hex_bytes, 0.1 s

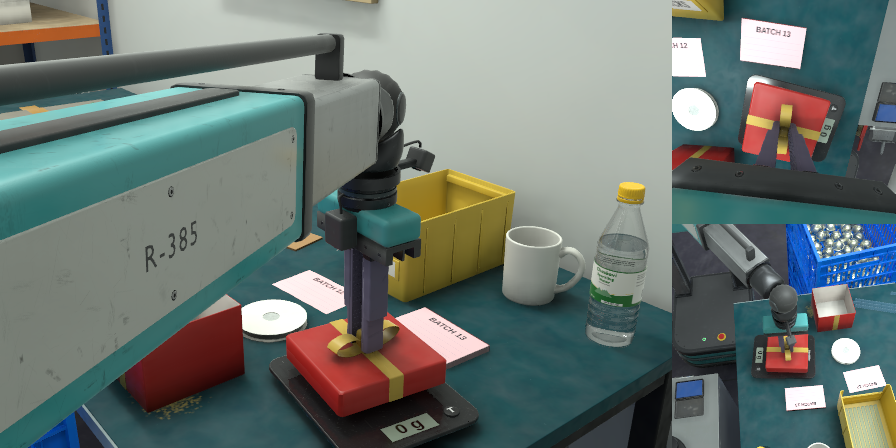R 34 448 758, 0 100 0, 56 0 -83, 17. Camera 527, 0 38 93, 100 0 0

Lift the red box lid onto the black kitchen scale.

80080083F800800800E5F
